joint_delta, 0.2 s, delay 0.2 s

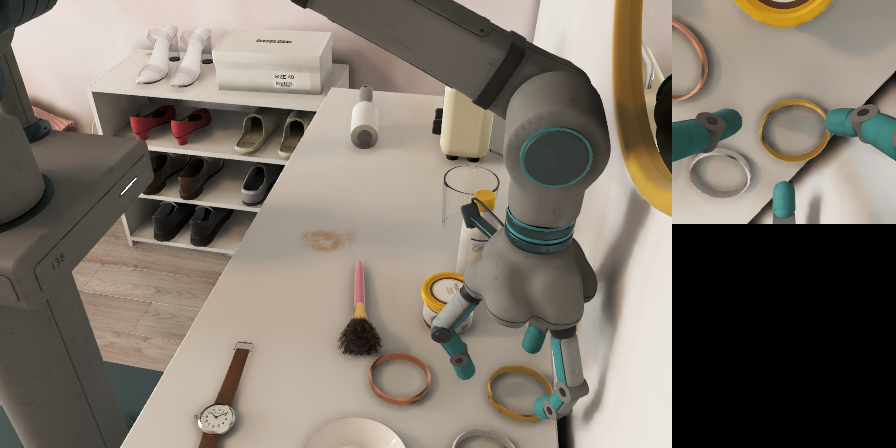R joints 2 46 11 58 0 62 -8, 730 -89 46, 4 0 -100, 99 11 4, 80, tips 0 -50 178, 43 25 179, -43 25 178. Camera 652 -564 568, -20 78 -59, 97 23 -2

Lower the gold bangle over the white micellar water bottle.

R499507507500498478611501t500500500i500500500m500500500
